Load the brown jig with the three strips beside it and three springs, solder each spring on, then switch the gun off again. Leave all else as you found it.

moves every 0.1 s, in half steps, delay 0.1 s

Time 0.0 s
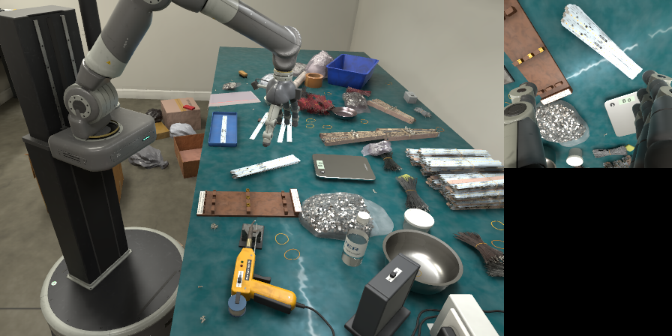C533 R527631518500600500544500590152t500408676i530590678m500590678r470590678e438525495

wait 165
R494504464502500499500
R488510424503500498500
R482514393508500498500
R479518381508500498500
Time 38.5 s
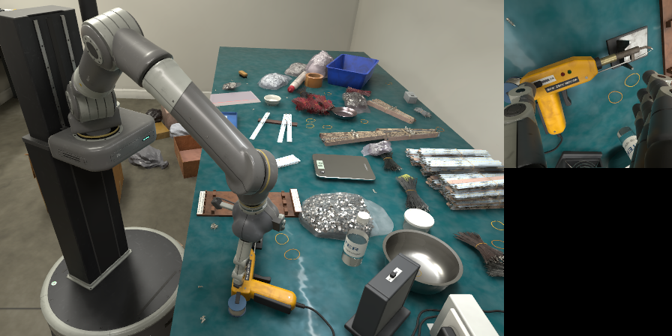C533 R508660409509597523543475587152t500406675i530590678m500590678r470590678e430545440

R500500512t500502501
R500500509
R501500506t500502501
R500500504t500502501
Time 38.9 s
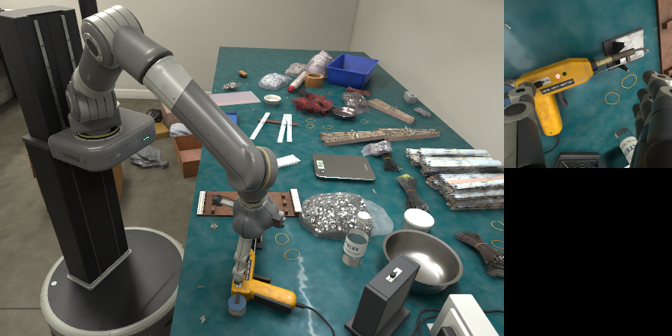C533 R508659411509597524543475587152t500407676i530590678m500590678r470590678e429544441

hold
hold
R500496500t500503501
R500490500
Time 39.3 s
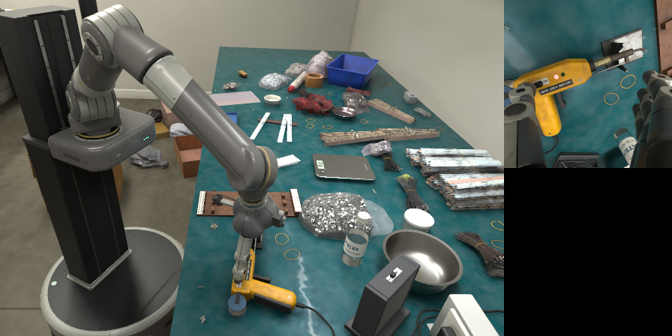C533 R508659411509597524543475587152t500406675i530590678m500590678r470590678e429544441

R500474500500498500500
R500460504500492500500
R500452530495476498500t500499500
R501450559491460496500
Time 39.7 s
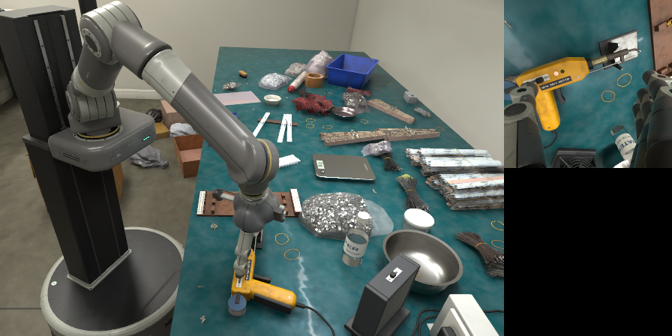C533 R508653412508597524539475589152t500409676i530590678m500590678r470590678e428540444

R502444586489444492500
R502438598490436490500t500499500
R502434602489432488500
R503434604490432487500
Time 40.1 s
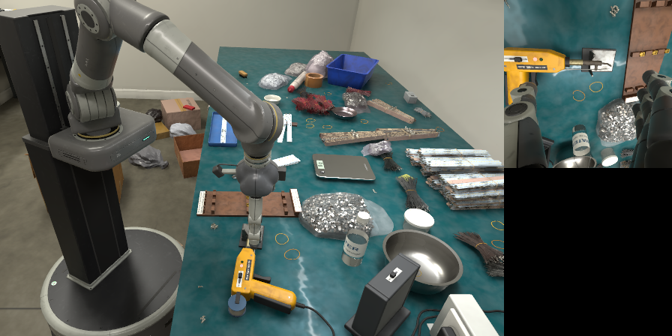C533 R509640431506598518496482598152t500407676i530590678m500590678r470590678e422528455

R501434605495430487500
R499436601497430486500
R501434600498432485500
R502438598501434486500
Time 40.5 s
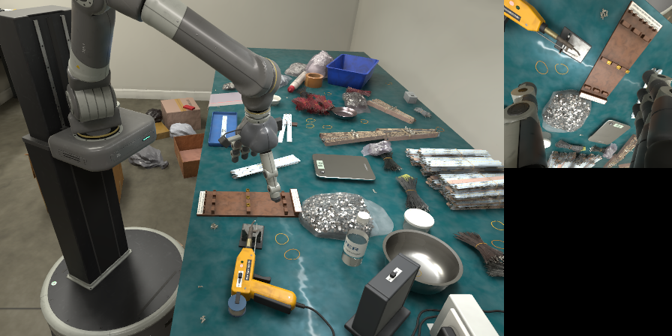C533 R509626454508598516444492583152t500407676i530590678m500590678r470590678e414519466

R502452577503448489500e471492498
R500466553505464493500e474510457
R499474539503472494500e477520437
R502474540503472494500e482526435
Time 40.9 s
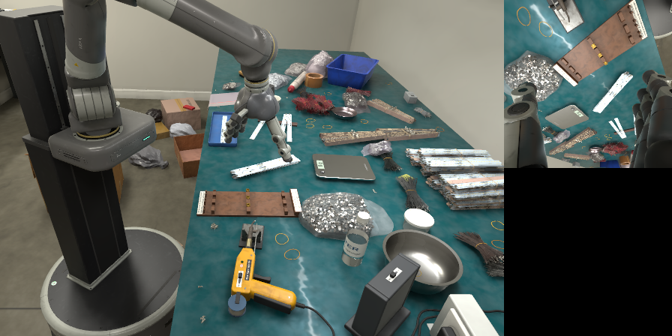C533 R509616469510598519418497557152t500407676i530590678m500590678r470590678e408520461

R503472542503472494500e490534432
R503474537504476495500e495538434
R501484522505486497500e499528457
Re499512482
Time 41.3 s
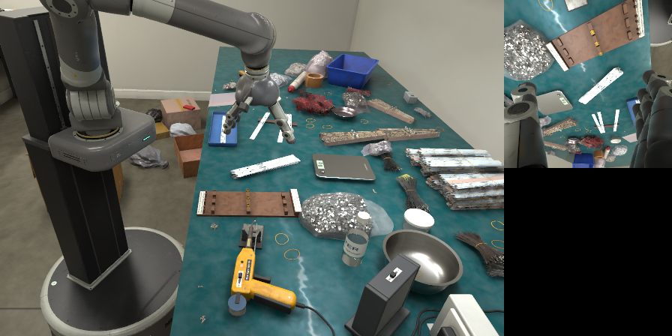C533 R510610478510597523408500540152t500407676i530590678m500590678r470590678e406526449

hold
R500500500500500500500
hold
hold
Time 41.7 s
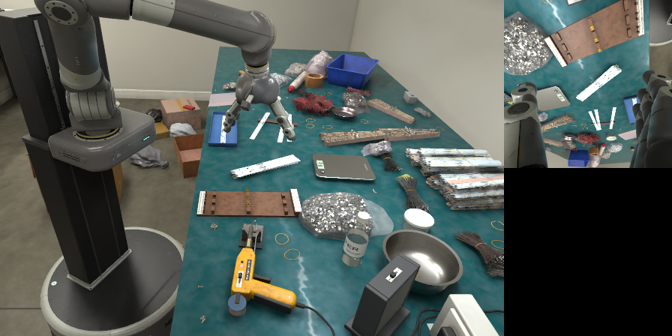C533 R510610478510597524408500540152t500407676i530590678m500590678r470590678e406526449

hold
hold
hold
hold
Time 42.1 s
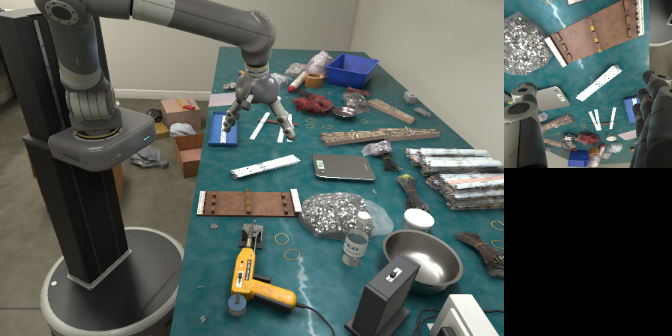C533 R510610478510597524408500540152t500407676i530590678m500590678r470590678e406526449

hold
hold
hold
hold
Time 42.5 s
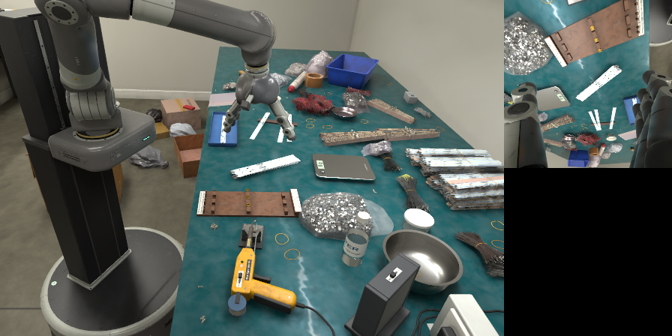C533 R510610478510597524408500540152t500407676i530590678m500590678r470590678e406526449

hold
hold
hold
hold
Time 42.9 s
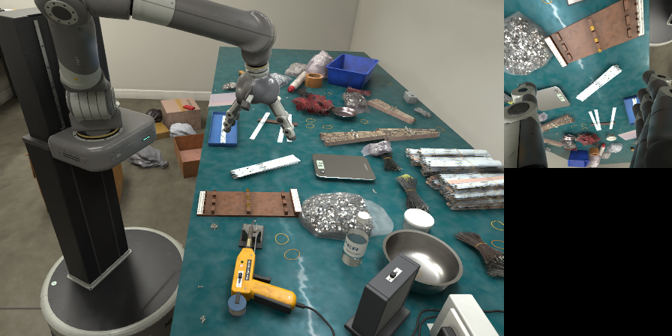C533 R510610478510597524408500540152t500407676i530590678m500590678r470590678e406526449

hold
hold
hold
hold
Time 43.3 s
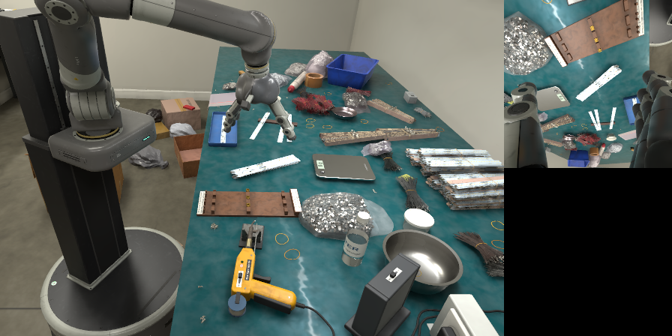C533 R510610478510597524408500540152t500407676i530590678m500590678r470590678e406526449

hold
hold
hold
hold
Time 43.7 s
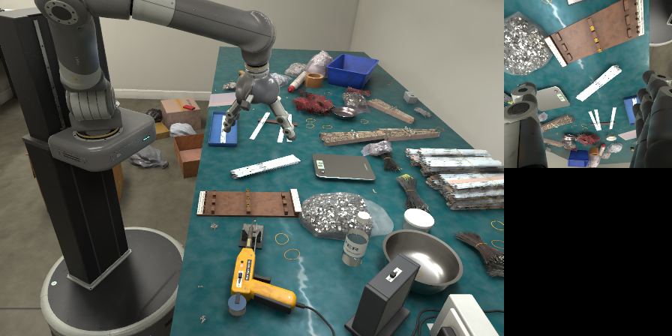C533 R510610478510597524408500540152t500407676i530590678m500590678r470590678e406526449

hold
hold
hold
hold
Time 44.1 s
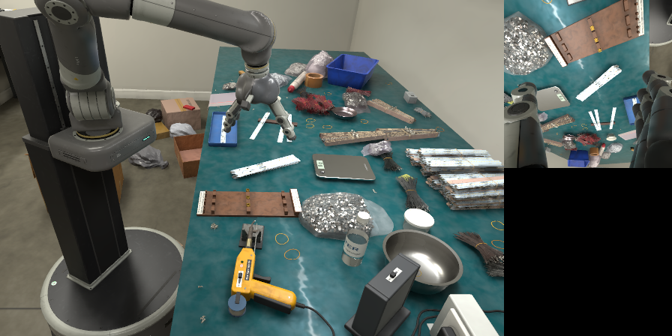C533 R510610478510597524408500540152t500407676i530590678m500590678r470590678e406526449

hold
hold
hold
hold
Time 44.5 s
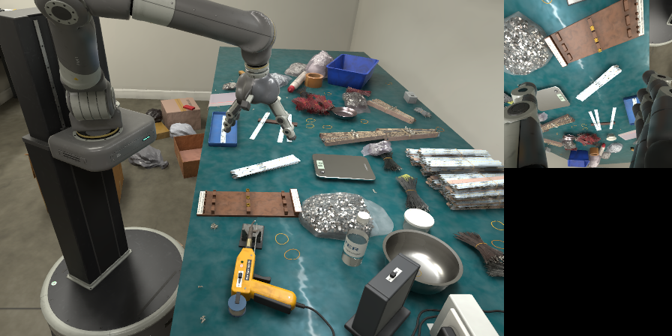C533 R510610478510597524408500540152t500407676i530590678m500590678r470590678e406526449

hold
hold
hold
hold
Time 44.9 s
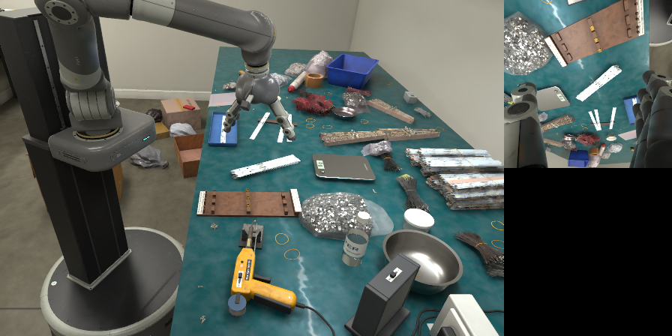C533 R510610478510597524408500540152t500407676i530590678m500590678r470590678e406526449

hold
hold
hold
hold
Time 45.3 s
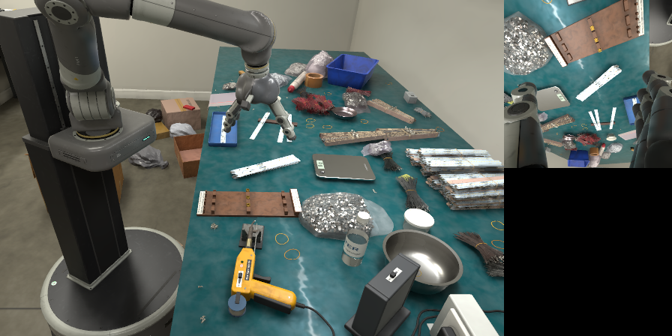C533 R510610478510597524408500540152t500407676i530590678m500590678r470590678e406526449

hold
hold
hold
hold
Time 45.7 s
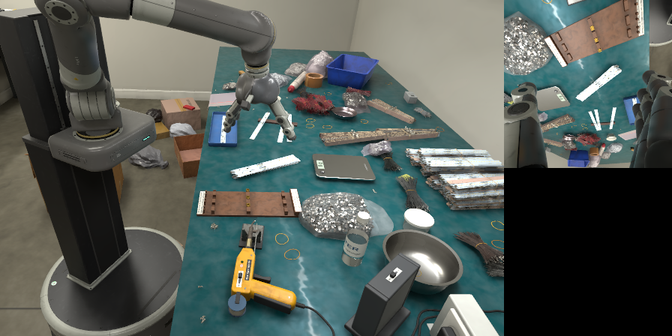C533 R510610478510597524408500540152t500407676i530590678m500590678r470590678e406526449

hold
hold
hold
hold
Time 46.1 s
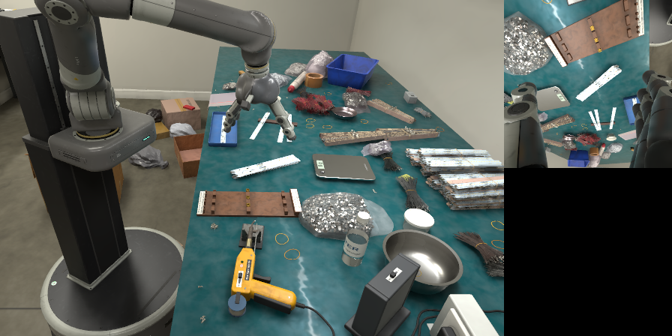C533 R510610478510597524408500540152t500407676i530590678m500590678r470590678e406526449

hold
hold
hold
hold
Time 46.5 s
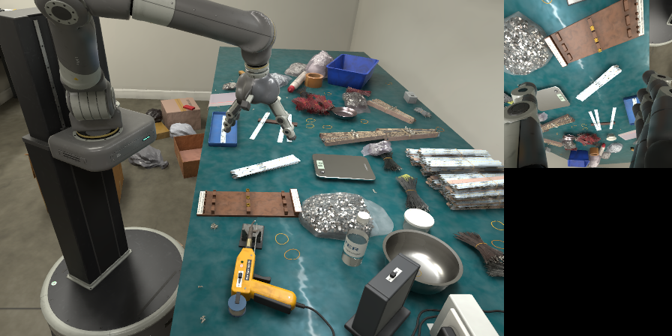C533 R510610478510597524408500540152t500407676i530590678m500590678r470590678e406526449

hold
hold
hold
hold
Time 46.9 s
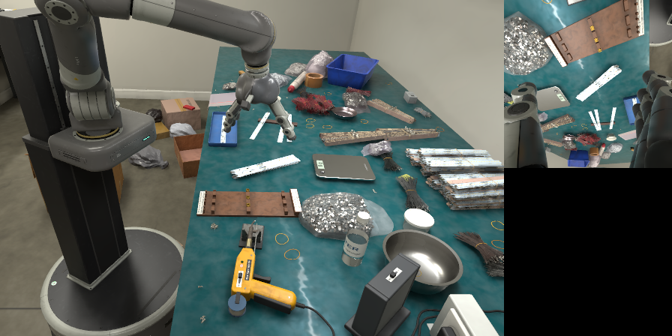C533 R510610478510597524408500540152t500407676i530590678m500590678r470590678e406526449

hold
hold
hold
hold
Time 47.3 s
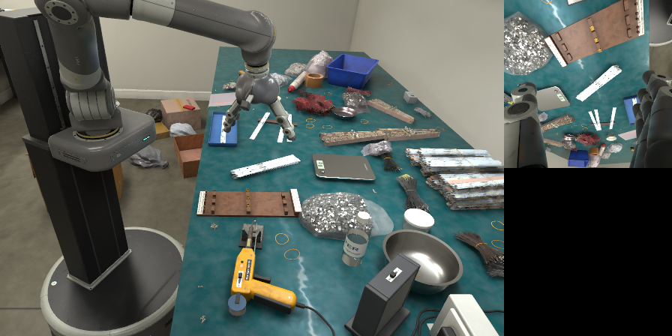C533 R510610478510597524408500540152t500407676i530590678m500590678r470590678e406526449

hold
hold
hold
hold
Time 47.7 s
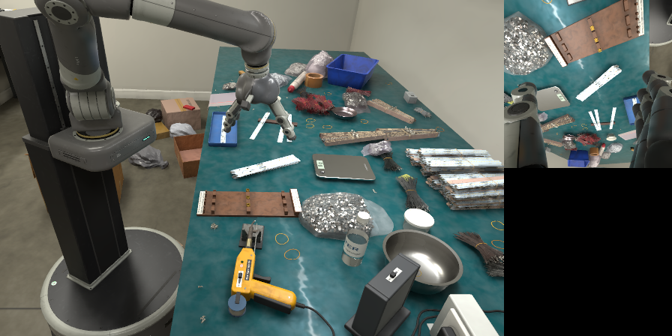C533 R510610478510597524408500540152t500407676i530590678m500590678r470590678e406526449

hold
hold
hold
hold
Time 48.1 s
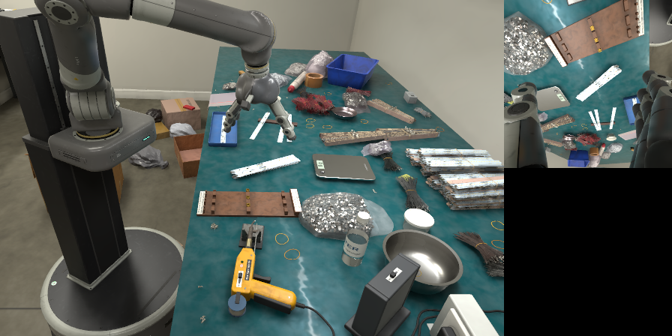C533 R510610478510597524408500540152t500407676i530590678m500590678r470590678e406526449

hold
hold
hold
hold
